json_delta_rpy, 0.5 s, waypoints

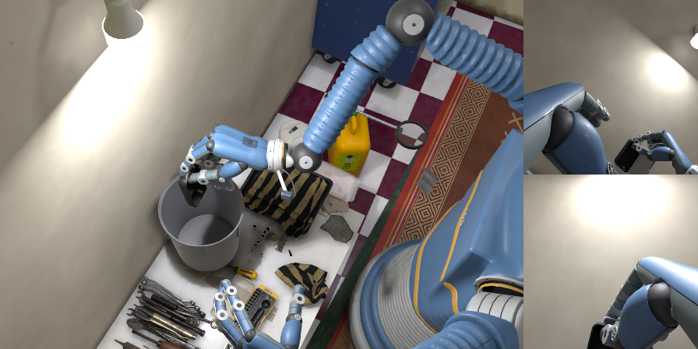R 824 187 480, 62 47 -62, 72 -3 69, 0, tips 27 60 197, 30 90 199, 11 72 101, -18 69 90. L 505 392 490, 53 -83 -17, -84 -48 -27, 154, tips 26 17 196, 37 -167 199, 7 -168 200, -22 -169 194. Camera 341 766 1829, 20 -43 -88, -89 -45 2

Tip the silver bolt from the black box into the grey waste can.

{"right": {"position": {"x": -45.9, "y": 0.7, "z": -3.6}, "rotation": {"roll": 3.9, "pitch": -24.6, "yaw": -0.5}, "thumb": {"thumb_x": 3.0, "thumb_y": 16.1, "thumb_z": -5.1}, "index": {"index_x": 2.3, "index_y": -14.2, "index_z": -5.2}, "middle": {"middle_x": 0.0, "middle_y": 0.1, "middle_z": 0.0}, "ring": {"ring_x": 0.0, "ring_y": 0.1, "ring_z": 0.0}}, "left": {"position": {"x": 0.1, "y": 0.0, "z": -0.1}, "rotation": {"roll": 0.1, "pitch": 0.0, "yaw": 0.0}}}
